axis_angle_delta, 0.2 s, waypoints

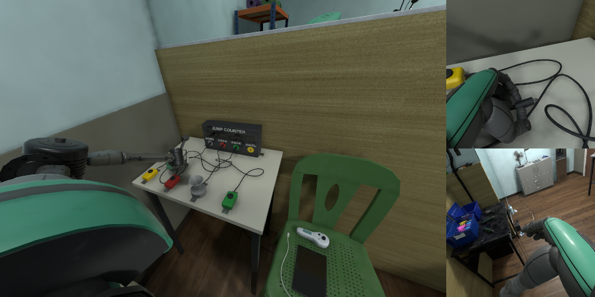R 382 -500 454, 78 -23 -59, -25 -97 4, 96, tips 15 -12 123, 21 106 124, 4 106 125, -13 107 122, -28 104 102. L 437 687 -1, 53 17 -83, 30 -95 0, 2, tips 18 -34 105, 19 -60 106, 6 -43 72, -10 -40 64, -21 -39 58. Base. Head 42 27. Camera 132 61 499, 59 60 -54, 66 -74 -10

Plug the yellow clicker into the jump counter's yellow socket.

right position: 0.0 0.0 0.0
left position: 0.0 -0.1 -0.1; gripper: 0.1; thumb: 0.0 -0.1 -0.1; index: 0.0 0.3 -0.1; middle: 0.0 0.0 0.1; ring: 0.0 0.0 0.1; little: 0.0 0.0 0.1
base: 0.0 0.0 0.0
